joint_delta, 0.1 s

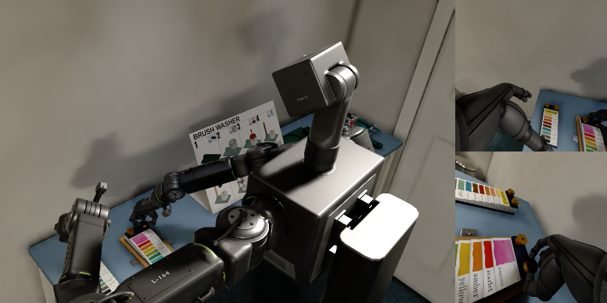R joints 55 8 -86 48 51 -31 18, 600 15 44, 0 0 -100, 82 58 0, 8, tips 10 24 91, 19 53 92, 5 37 59, -8 35 51, -18 34 46. L joints 91 90 -99 129 -118 48 -85, 461 303 331, 17 -56 -81, -84 -51 18, 81, tips 12 11 103, 20 -89 104, 5 -90 106, -8 -34 55, -18 -33 50. Torso joints 864. Base. Camera -281 721 1157, 51 -64 -58, -74 -66 8

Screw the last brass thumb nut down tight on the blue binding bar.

R500498500498500500500492t506507497i497493497m500500500r500500499l500500499 L500500500499501500500500t500499500i500500500m500500500r500500500l500500500 B500500500
